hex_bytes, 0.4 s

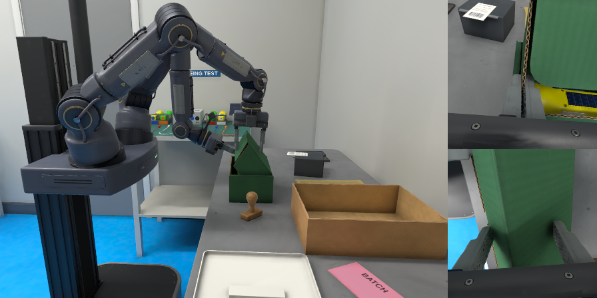R 84 243 989, -5 100 0, 100 5 -7, 72. L 51 287 1091, 91 41 -5, -5 0 -100, 2. Camera 395, 0 24 97, 100 0 0

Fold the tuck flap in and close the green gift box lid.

7FF8178037268078045A48007FF800800800800FFF
